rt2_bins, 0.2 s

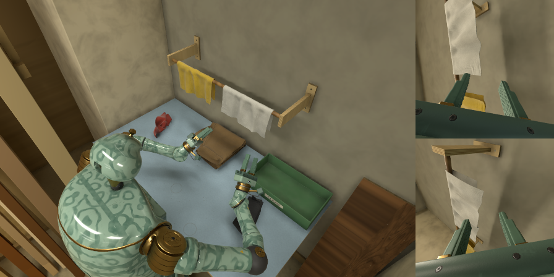R 612 -143 279, 77 33 54, 63 -32 -71, 51. L 611 138 279, 77 -33 55, 64 32 -70, 52. Base. Camera -45 -548 1158, 49 52 -70, 71 -70 -2

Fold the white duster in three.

0 141 133 132 154 119 127 137 141 122 132 103 119 131 134 128 128 128
